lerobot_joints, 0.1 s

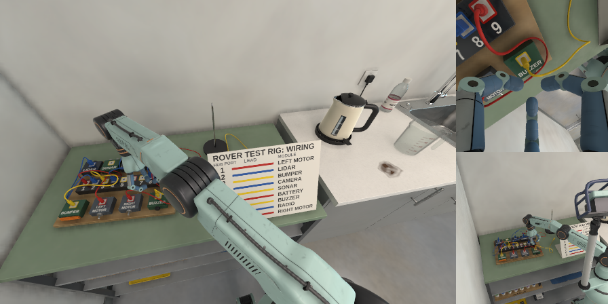R joints -41 68 24 -1 102 -165, 462 421 985, -27 -17 -95, -85 -42 32, 28, tips 0 -22 133, 19 11 132, -19 11 132. Torso joints 302. Base. Camera 49 196 1554, 67 -12 -73, -18 -98 0
{"j1.pos": -40.9, "j2.pos": 68.1, "j3.pos": 24.0, "j4.pos": -1.0, "j5.pos": 101.8, "j6.pos": -165.2, "grip.pos": 20, "thumb_x.pos": 0.0, "thumb_y.pos": -21.6, "thumb_z.pos": 132.7, "index_x.pos": 19.0, "index_y.pos": 11.1, "index_z.pos": 132.4, "middle_x.pos": -19.0, "middle_y.pos": 11.0, "middle_z.pos": 132.4, "t1.pos": 301.7, "forward.pos": 0.0, "left.pos": 0.0, "turn_left.pos": 0.0}

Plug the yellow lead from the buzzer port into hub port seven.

{"j1.pos": -40.8, "j2.pos": 68.6, "j3.pos": 23.0, "j4.pos": -0.9, "j5.pos": 102.5, "j6.pos": -165.2, "grip.pos": 19, "thumb_x.pos": 0.0, "thumb_y.pos": -21.5, "thumb_z.pos": 132.8, "index_x.pos": 19.1, "index_y.pos": 11.2, "index_z.pos": 132.7, "middle_x.pos": -19.1, "middle_y.pos": 11.5, "middle_z.pos": 132.6, "t1.pos": 301.7, "forward.pos": 0.0, "left.pos": 0.1, "turn_left.pos": 0.0}
